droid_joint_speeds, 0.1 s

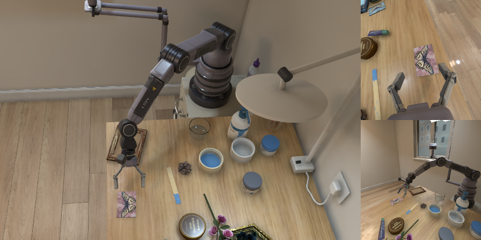R joints 42 66 59 -127 -33 -81, 568 -400 52, 67 -1 -74, -2 -100 0, 77. Camera 1204 -399 1232, -60 14 -79, 12 99 8

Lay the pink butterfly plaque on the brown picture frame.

[-0.02, 0.31, -0.30, 0.01, 0.09, 0.03, 0.16]
